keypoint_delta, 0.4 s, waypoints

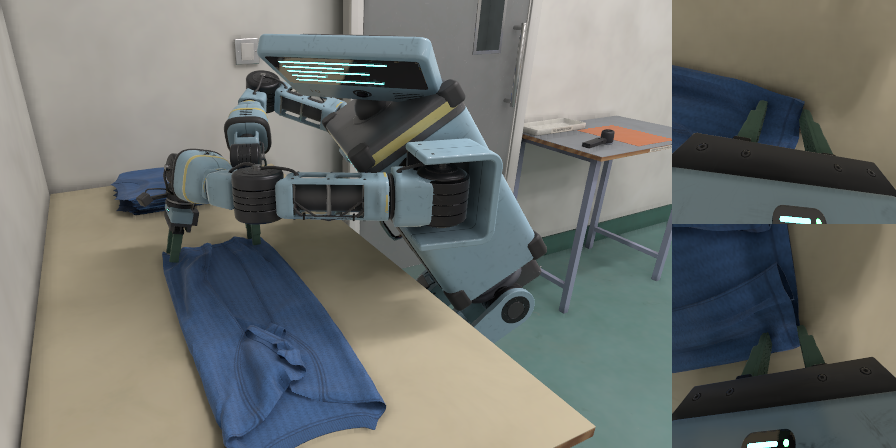R -214 554 1155, 3 100 -6, -44 7 90, 37. L -396 554 1067, -22 96 -16, -42 5 91, 46. Base. Camera 572, 0 41 91, 100 0 0

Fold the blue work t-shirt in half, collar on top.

R499504500507499490497501510 L499504499504500494500499502 B500500500
